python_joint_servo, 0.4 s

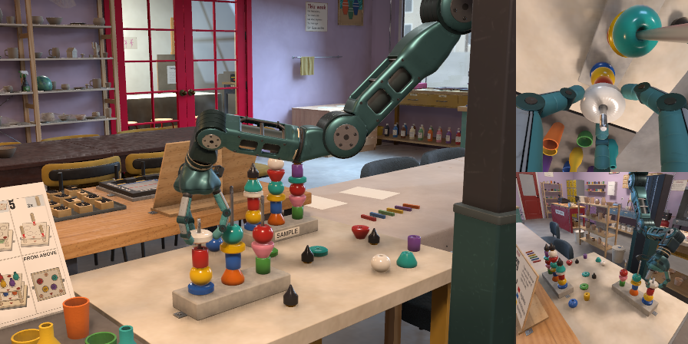R joints -72 37 64 -36 -83 -117, 303 482 173, 0 0 -100, -99 -12 0, 54, tips 0 -34 151, 31 18 152, -32 18 152. Torso joints 783. Base. Camera -886 930 549, 88 -44 -19, -45 -89 -1
arm.servo_j([-1.258, 0.648, 1.123, -0.626, -1.456, -2.034])
arm.gripper.move(0.054)
arm.move_thumb(0.000, -0.034, 0.151)
arm.move_index(0.031, 0.018, 0.152)
arm.move_middle(-0.032, 0.018, 0.152)
torso.move(0.783)
base.move(0.000, 0.000, 0.000)

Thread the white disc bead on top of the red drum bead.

arm.servo_j([-1.228, 0.706, 1.353, -0.651, -1.728, -2.166])
arm.gripper.move(0.085)
arm.move_thumb(0.000, -0.052, 0.152)
arm.move_index(0.046, 0.026, 0.152)
arm.move_middle(-0.047, 0.027, 0.152)
